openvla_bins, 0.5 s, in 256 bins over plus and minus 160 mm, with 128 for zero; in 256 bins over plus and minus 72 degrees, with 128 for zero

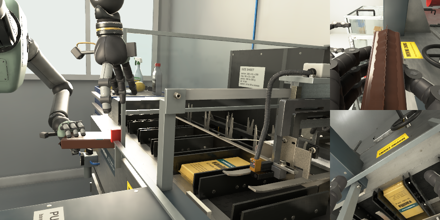R -117 -21 609, 5 98 18, 11 -18 98, 105, tips 0 -62 145, 23 103 129, 0 61 146, -23 103 129. L -293 102 856, 53 15 -84, 3 98 20, 28, tips 0 24 145, 23 -22 147, 0 -22 147, -23 -21 147. Camera 292, 4 -98 -18

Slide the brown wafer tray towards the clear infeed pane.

128 128 128 128 128 128 213 128 128 128 128 128 128 128 128 128 128 128 128 160 136 106 128 115 125 26 128 128 128 128 128 128 128 128 128 128 128 128
